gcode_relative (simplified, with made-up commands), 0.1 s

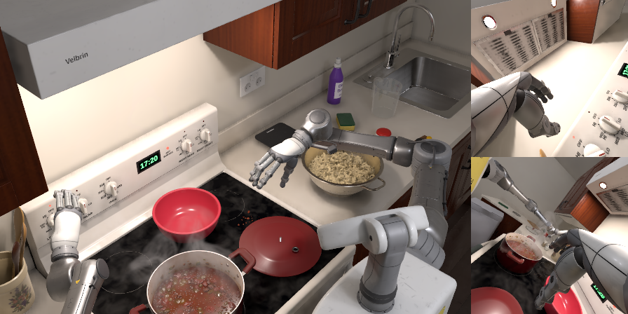R 561 -293 258, 7 49 -87, 12 86 50, 104, tips 9 -10 133, 25 112 135, 6 113 135, -11 113 131. L 867 208 297, 93 -27 -24, -9 47 -88, 54, tips 13 -16 134, 25 -86 135, 7 -86 135, -11 -87 131. Base. Camera -200 626 1248, 56 -57 -60, -72 -70 -1

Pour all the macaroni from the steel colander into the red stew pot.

T2 G91 G1 X-1.3 Y-5.1 Z-1.6 A0.2 B1.1 C-1.0 S54.5
